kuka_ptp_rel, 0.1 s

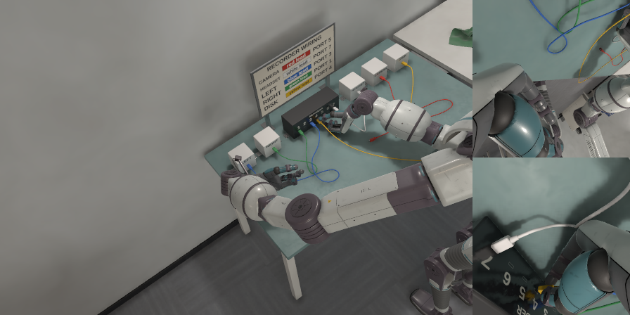R joints 28 -6 -19 81 17 -63 172, 767 104 47, 82 52 -23, -30 5 -95, 0, tips 22 46 153, 24 71 155, 9 56 79. L joints 60 54 -71 52 142 -115 51, 537 425 216, -49 -77 41, 18 37 91, 11, tips 21 -36 153, 23 -80 155, 9 -54 93. Torso joints 553. Base. Camera -248 924 1560, 58 -21 -79, -55 -81 -19

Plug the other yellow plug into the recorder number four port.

R: PTP_REL {A1 0.06, A2 -0.05, A3 0.00, A4 -0.13, A5 -0.02, A6 0.06, A7 -0.01}
R: SET_thumb({thumb_x 0.1, thumb_y 2.1, thumb_z -0.2})
R: SET_index({index_x -0.1, index_y -1.7, index_z -0.9})
L: GRIP(10.8)
